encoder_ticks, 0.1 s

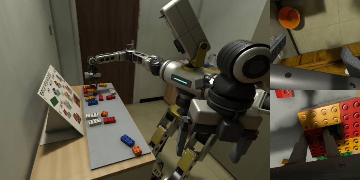R joints 64 95 -71 84 -87 83 -88, 325 -590 852, 0 1 -100, 97 -22 0, 30. L joints 129 59 -103 99 -66 107 -90, 399 300 1075, 0 0 -100, -75 66 0, 110. Torso joints 333. Base. Camera 677 380 1331, -55 -71 -43, -81 59 6
2775,3127,1236,3006,1061,2989,1051,30,3520,2719,874,3178,1293,3269,1024,110,333,0,0,2048

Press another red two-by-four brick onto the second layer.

2773,3126,1235,3009,1056,2989,1055,40,3520,2719,874,3179,1293,3269,1024,110,333,0,0,2048
